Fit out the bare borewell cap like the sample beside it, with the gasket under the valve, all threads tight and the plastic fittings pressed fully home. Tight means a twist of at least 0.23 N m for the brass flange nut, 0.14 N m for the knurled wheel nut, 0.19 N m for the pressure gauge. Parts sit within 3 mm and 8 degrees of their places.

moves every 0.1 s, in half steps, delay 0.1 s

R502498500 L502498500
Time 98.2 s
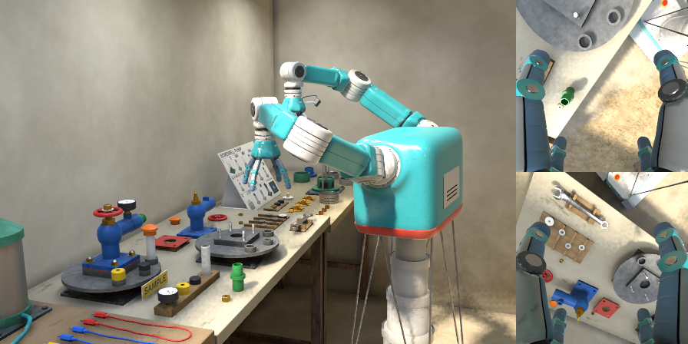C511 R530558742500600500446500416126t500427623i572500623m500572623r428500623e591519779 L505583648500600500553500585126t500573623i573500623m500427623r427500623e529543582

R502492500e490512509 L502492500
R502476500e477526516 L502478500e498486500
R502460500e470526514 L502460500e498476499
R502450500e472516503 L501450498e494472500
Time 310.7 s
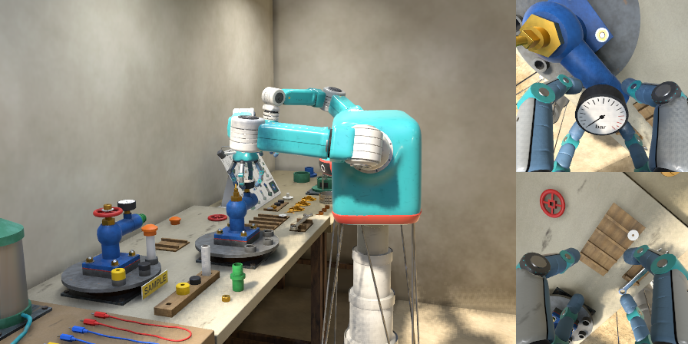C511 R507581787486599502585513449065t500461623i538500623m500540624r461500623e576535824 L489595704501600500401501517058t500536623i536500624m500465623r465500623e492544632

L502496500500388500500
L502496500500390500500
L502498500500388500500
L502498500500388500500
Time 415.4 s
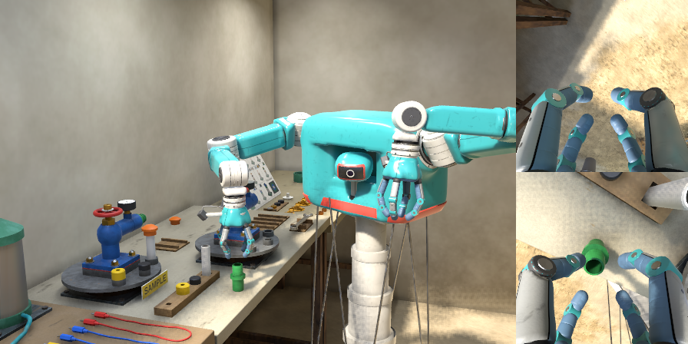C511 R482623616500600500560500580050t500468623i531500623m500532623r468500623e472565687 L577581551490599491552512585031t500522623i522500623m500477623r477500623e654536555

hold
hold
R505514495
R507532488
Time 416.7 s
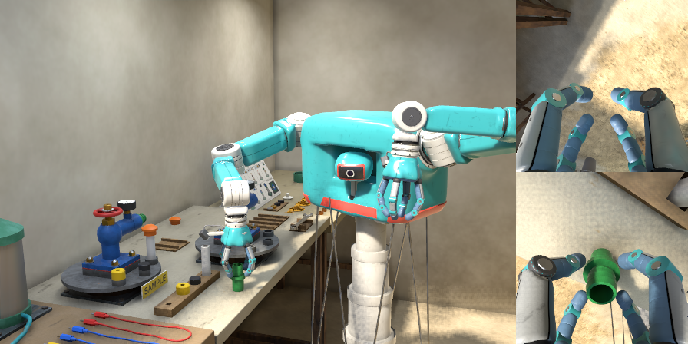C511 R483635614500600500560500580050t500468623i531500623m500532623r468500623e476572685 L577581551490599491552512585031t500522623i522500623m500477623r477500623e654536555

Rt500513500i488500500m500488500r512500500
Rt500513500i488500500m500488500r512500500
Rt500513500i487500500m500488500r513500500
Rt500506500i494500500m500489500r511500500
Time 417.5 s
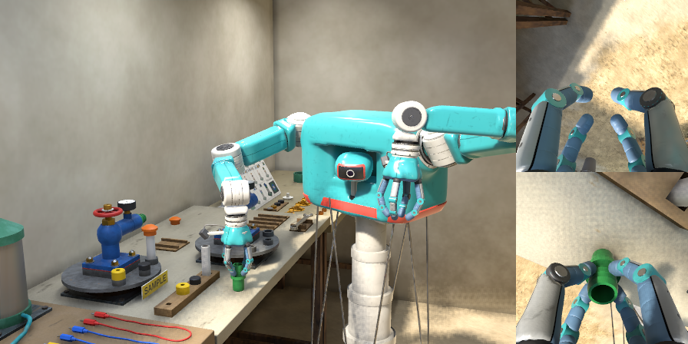C511 R483635614500600500560500580024t500483624i518500624m500520624r481500624e476571685 L577581551490599491552512585031t500522623i522500623m500477623r477500623e654536555

Rt500528480m500462470r537500470
R502496501i463500470m500462470r537500470
R502490501t500528480i462500469m500462469r537500469
R500482502t500528479i462500468m500461468
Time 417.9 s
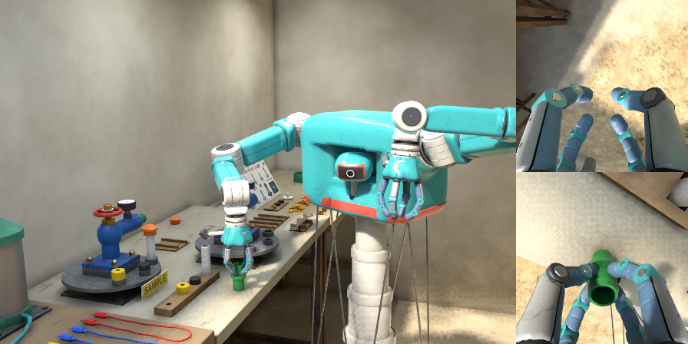C511 R483635614500600500560500580021t500484623i517500623m500519623r483500623e476572685 L577581551490599491552512585031t500522623i522500623m500477623r477500623e654536555

R500474500t500529479i461500467r538500468
R502470500t500529478i461500466m500460466r539500467
R502478501i461500465r539500466
hold
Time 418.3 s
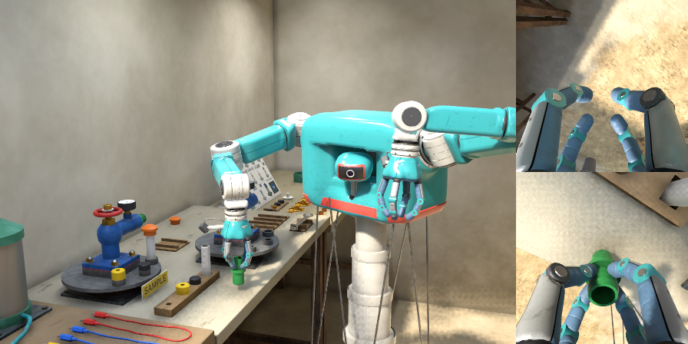C511 R483630614500600500560500580021t500484623i517500623m500519623r483500623e475569685 L577581551490599491552512585031t500522623i522500623m500477623r477500623e654536555

hold
hold
R500472500
R500440500
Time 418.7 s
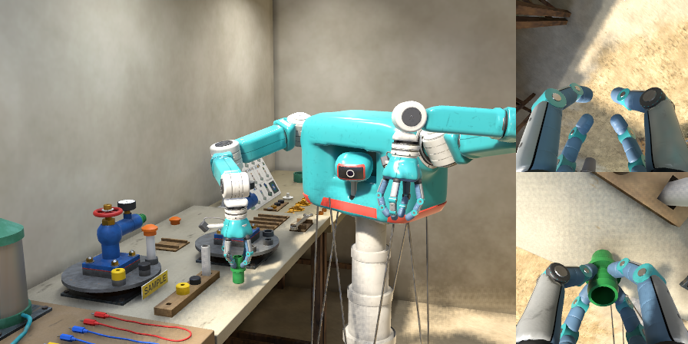C511 R483630614500600500560500580021t500484623i517500623m500519623r483500623e475569685 L577581551490599492552512585031t500522623i522500623m500477623r477500623e654536555

R500408502
R500390502
R502380501
R502376501
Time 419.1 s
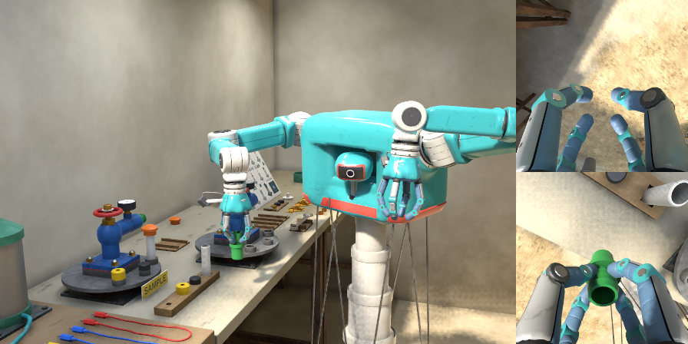C511 R483610614500600500560500580021t500484623i517500623m500519623r483500623e473560685 L577581551490599491552512585031t500522623i522500623m500477623r477500623e654536555

R502376501
R500376500m500459465r539500465
R500380500
R502386501500498500500e518422498
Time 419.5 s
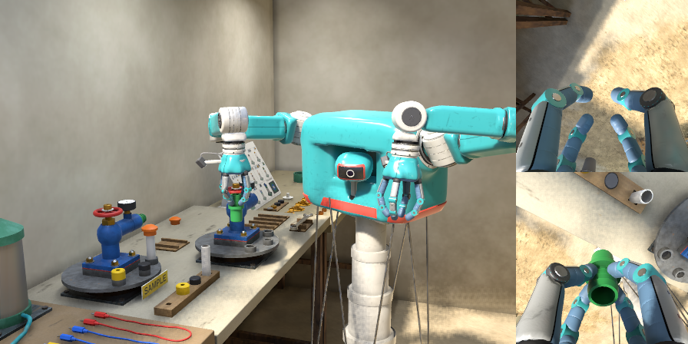C511 R483583614500600500561500580021t500484623i517500623m500519623r483500623e474545684 L577581551490599491552512585031t500522623i522500623m500477623r477500623e654536555

R502408501e518432498
R500434502500500500500e516450498
R500466502
hold
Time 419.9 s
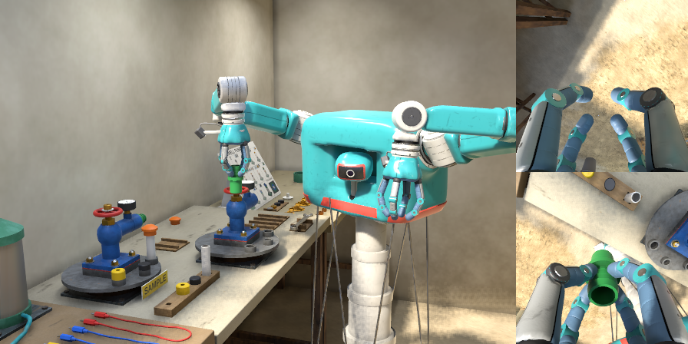C511 R483566614500600500560500580021t500484623i517500623m500519623r483500623e477531683 L577581551490599491552512585031t500522623i522500623m500477623r477500623e654536555

hold
hold
B500500498
B500500492
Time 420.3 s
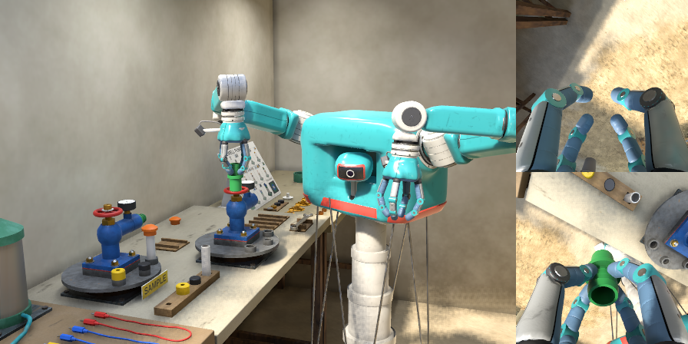C511 R483566614500600500560500580021t500484623i517500623m500519623r483500623e478530684 L577581551490599492552512585031t500522623i522500623m500477623r477500623e654536555

B500500484
B499500475
B499499467
R501496504 L500498502 B499498460
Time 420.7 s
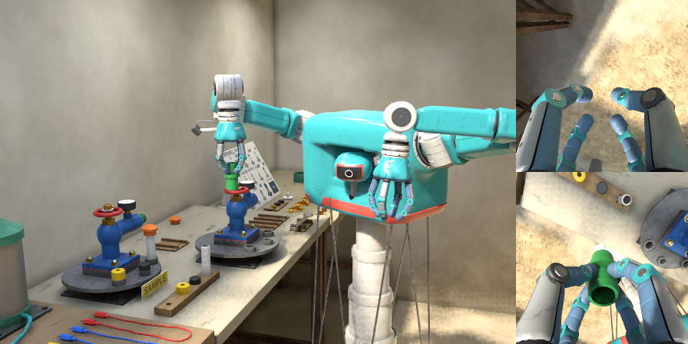C511 R480566619500600500564500577021t500484623i517500623m500519623r483500623e478531688 L570581551490599492556512582031t500522623i522500623m500477623r477500623e649536552

B499497452
B499495445
L498498500 B500494438
B500492434
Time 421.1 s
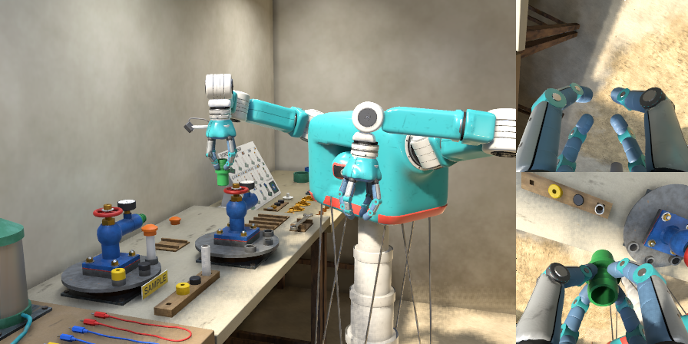C511 R473566635500600500575500566021t500484623i517500623m500519623r483500623e481531702 L552581555489599494568512573031t500522623i522500623m500477623r477500623e631536544

R498498500 B499490429
B498488425
L500496502 B499485421
R500498502 B499483419
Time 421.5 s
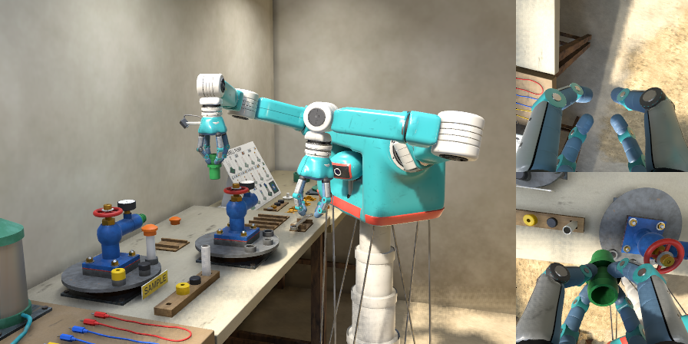C511 R466566659500600500587500549021t500484623i517500623m500519623r483500623e487531722 L526581564487599496581513557031t500522623i522500623m500477623r477500623e602536537

B499480420
B498478421
B498475424
B498472426
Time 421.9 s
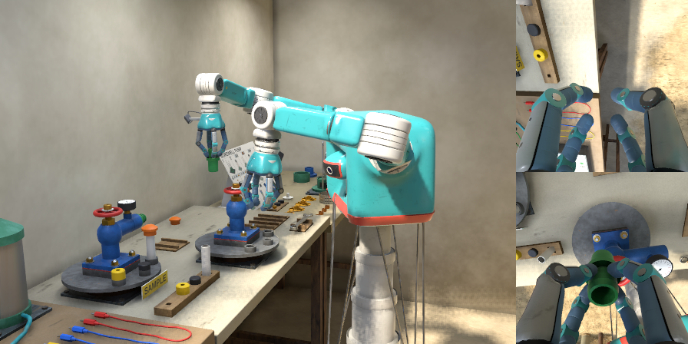C511 R463566688500600500597500526021t500484623i517500623m500519623r483500623e500531745 L498581581487599499593512535031t500522623i522500623m500477623r477500623e564536536

B498469426
R499498502 B497466432
B497464438
B497461442
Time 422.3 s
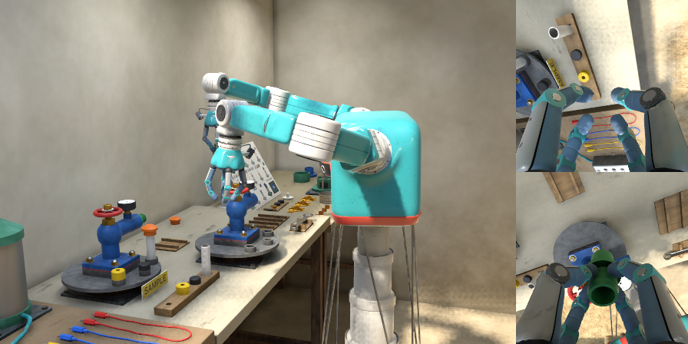C511 R467566715500600500600500503021t500484623i517500623m500519623r483500623e516531761 L476581603487599502598512513031t500522623i522500623m500477623r477500623e530536543

B497458446
B497456454
R500498498 L502498500 B496454464
L503498497 B496452474
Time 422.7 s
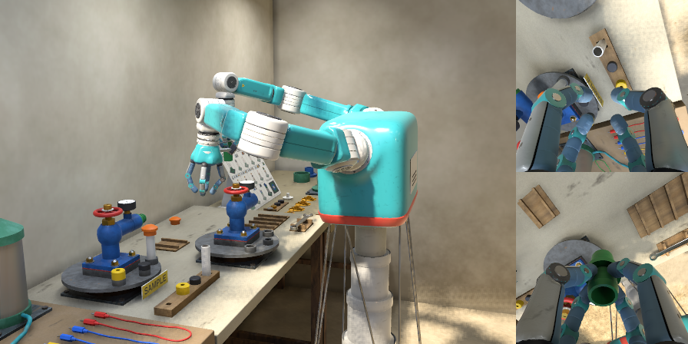C511 R473566736500600500599500485021t500484623i517500623m500519623r483500623e531531772 L461581623488599505599512494031t500522623i522500623m500477623r477500623e503536556

B495451470
B496450469
Rt500529479i460501465m500459464r539501465 B497449470
B499449481
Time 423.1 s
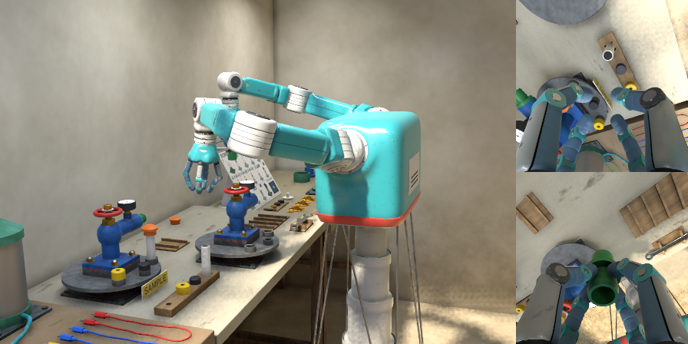C511 R477566740500600500598500479021t500484623i517500623m500519623r483500623e536531774 L459581629488599506599513489031t500522623i522500623m500477623r477500623e496536560

hold
R504494493
hold
L502498500
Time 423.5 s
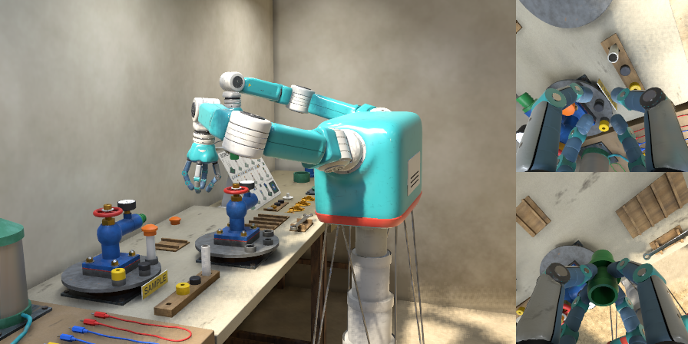C511 R478566741500600500598500478021t500484623i517500623m500519623r483500623e539531775 L459581630488599506598513488031t500522623i522500623m500477623r477500623e494536562

hold
hold
hold
hold
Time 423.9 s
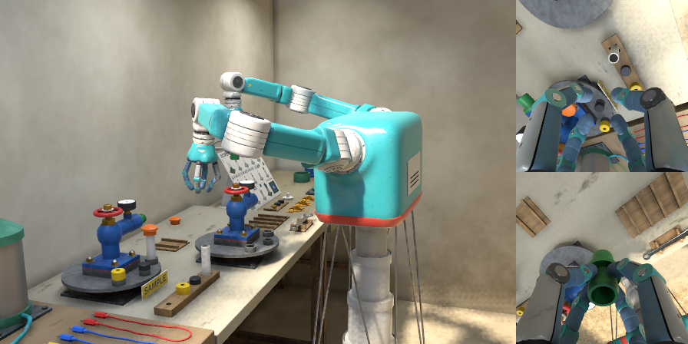C511 R478566742500600500597500477021t500484623i517500623m500519623r483500623e540530775 L459582631488599506598512487031t500522623i522500623m500477623r477500623e494536562

hold
R510514500489490505500i460501465r539501465 B500500500
R520536499474478513500i460501465r539501465
R534552506456466523500i460501465r539501465
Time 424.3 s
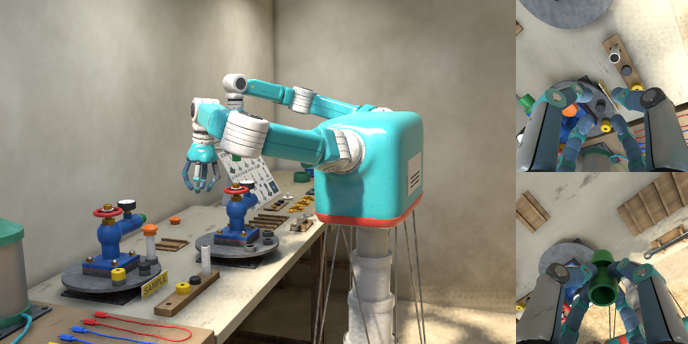C511 R482568743498600495598501480021t500484623i517500623m500519623r483500623e542532777 L458582633489599506598512484031t500522623i522500623m500477623r477500623e493536562

R533562492445452534500i460501465r539501465 L504496493500498500500
R531566490437446547500i460501465r539501465 L503500487500498500500
R538562497436446555500i460501465r539501465 L506496492
R543562506438454565500i460501464r539501465 L503494503
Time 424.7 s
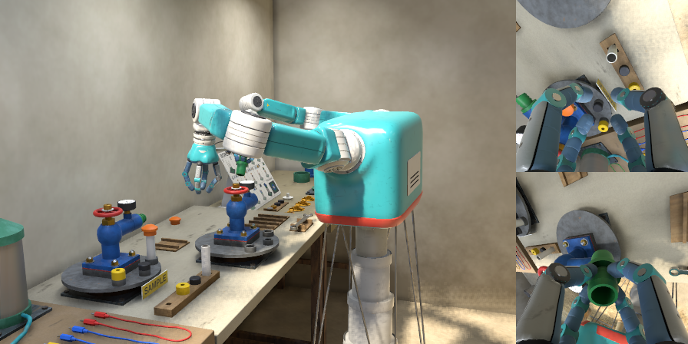C511 R486582739481585451595528512021t500484623i517500623m500519623r483500623e554552798 L459582630488599506598512488031t500522623i522500623m500477623r477500623e495536561

R537564507439460571500i460501464r539501465 L498498509
R533566502442468574500i460501464r539501465 L497500505500502500500
R534568498447474575500i460501465r539501465 L499498502
R537572491451482576500i460501464r539501465 L502496500
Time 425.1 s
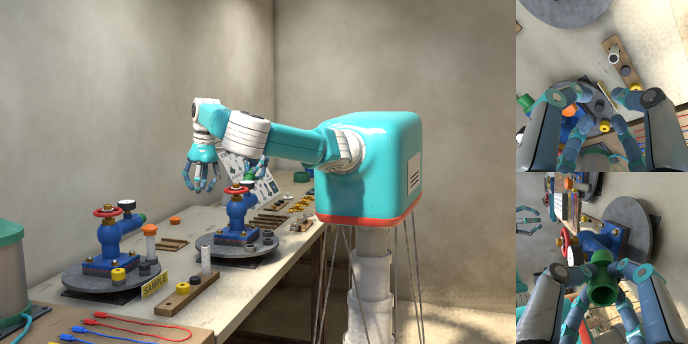C511 R493595739467540415563577512021t500484623i517500623m500519623r483500623e576585806 L459582631488599506598512487031t500522623i522500623m500477623r477500623e494536562

R533574485457490568500i460501464r539501465
R525562475472496546500i460501464r539501465
R515544469487500524500i460501464r539501465
R507522478496500509500i460501464r539501465
